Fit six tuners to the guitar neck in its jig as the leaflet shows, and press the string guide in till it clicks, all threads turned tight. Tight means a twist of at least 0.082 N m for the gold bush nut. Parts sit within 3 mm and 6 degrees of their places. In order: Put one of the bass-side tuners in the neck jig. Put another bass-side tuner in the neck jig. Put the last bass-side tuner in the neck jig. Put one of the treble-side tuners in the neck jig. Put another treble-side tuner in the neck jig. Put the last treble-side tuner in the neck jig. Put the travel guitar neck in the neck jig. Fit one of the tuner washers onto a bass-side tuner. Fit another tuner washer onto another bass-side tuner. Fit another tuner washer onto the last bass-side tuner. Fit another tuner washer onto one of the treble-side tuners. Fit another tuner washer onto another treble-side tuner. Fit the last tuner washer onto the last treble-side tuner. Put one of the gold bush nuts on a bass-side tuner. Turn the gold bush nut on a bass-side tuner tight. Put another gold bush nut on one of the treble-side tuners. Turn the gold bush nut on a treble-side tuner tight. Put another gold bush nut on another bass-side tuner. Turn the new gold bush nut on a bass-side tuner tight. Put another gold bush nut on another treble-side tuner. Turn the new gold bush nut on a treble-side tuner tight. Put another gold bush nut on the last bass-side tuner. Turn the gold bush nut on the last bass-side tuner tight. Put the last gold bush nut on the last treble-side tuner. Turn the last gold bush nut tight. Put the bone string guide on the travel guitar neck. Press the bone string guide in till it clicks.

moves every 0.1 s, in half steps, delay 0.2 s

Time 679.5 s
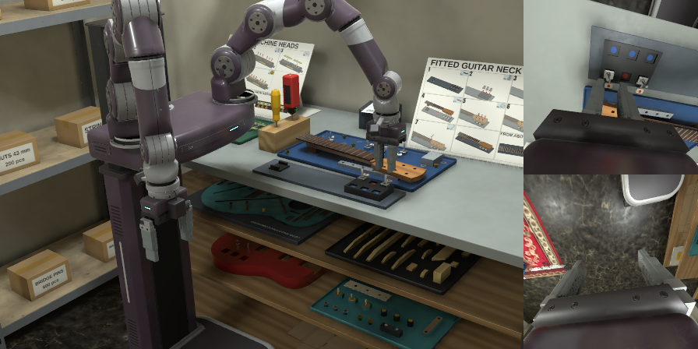C523 R443677559500600500560500580094e436552578 L576677663500600501422499562026e535566679

L516498628500486500500
L517498630500486500500
L517498630500486500500
L517500630500486500500
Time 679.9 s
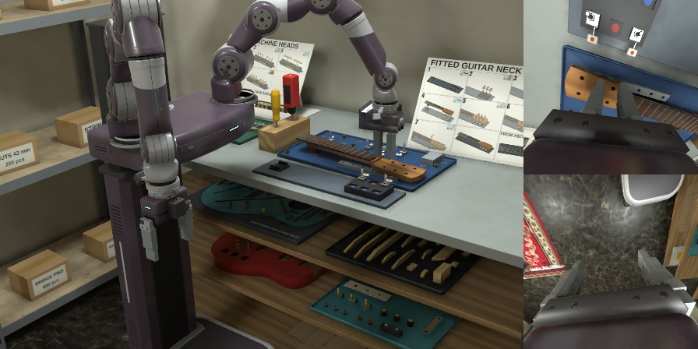C523 R443677559500600500560500580094e436552578 L580678689500600500416500554026e538565694

L515500631502486499500
L515500626502486499500
L513506611503488501500
L510516592503490501500
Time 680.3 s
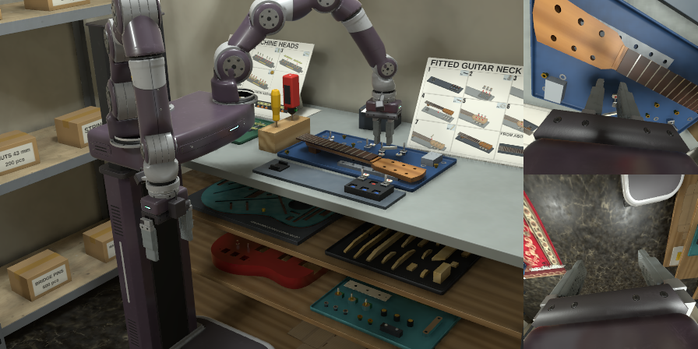C523 R443677559500600500560500580094e436552578 L583678716500600499410501544026e539567711

L507520563502492499500
L506518541502494499500
L501510521
hold
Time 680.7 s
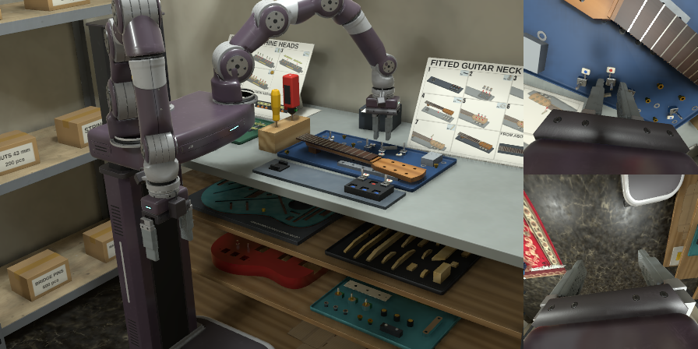C523 R443677559500600500560500580094e436552578 L586682731500600499408500539026e541572720

hold
hold
L500498500
hold
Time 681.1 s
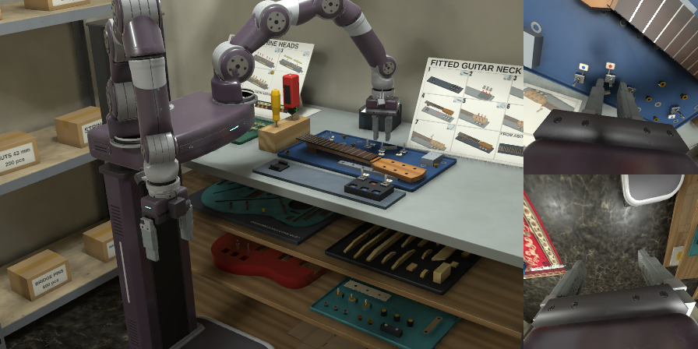C523 R443677559500600500560500580094e436552578 L586683732500600500408500539026e541573720

L500508500
L500526500
L498534501500498500500
L497530499
L497524499
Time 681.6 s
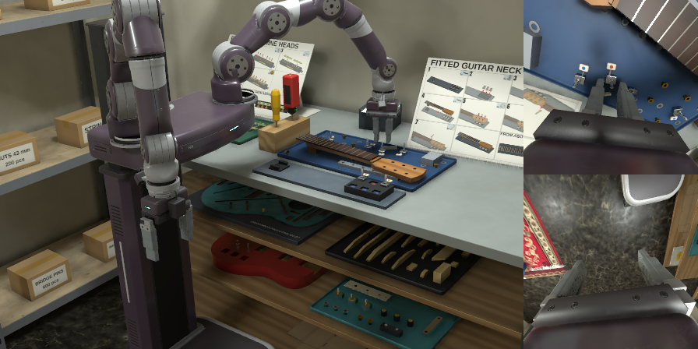C523 R443677559500600500560500580094e436552578 L586687732500600500408500538026e543577720

L498522501501500497500
L498516501
hold
hold
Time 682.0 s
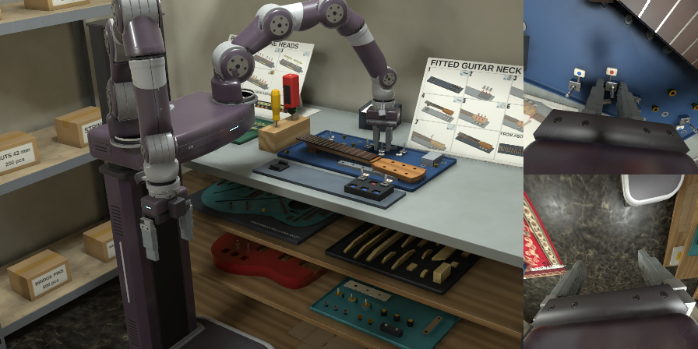C523 R443677559500600500560500580094e436552578 L586692732500600500407500538026e544580721

L497498499500500500487
L497498499
hold
hold
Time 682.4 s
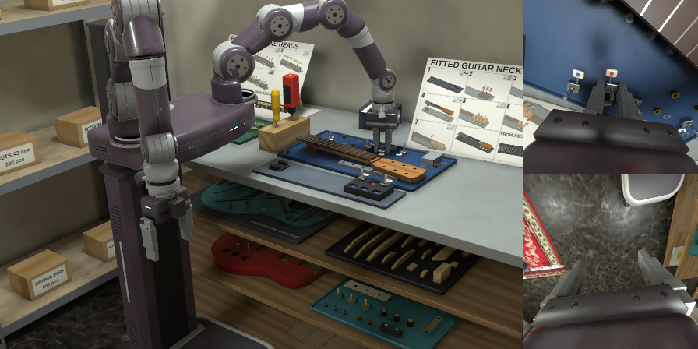C523 R443677559500600500560500580094e436552578 L586693732500600500407500538020e544580721

hold
L498498501500500500504
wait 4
L497474495500508500500
L494452485500520500500
L488444465502548499500
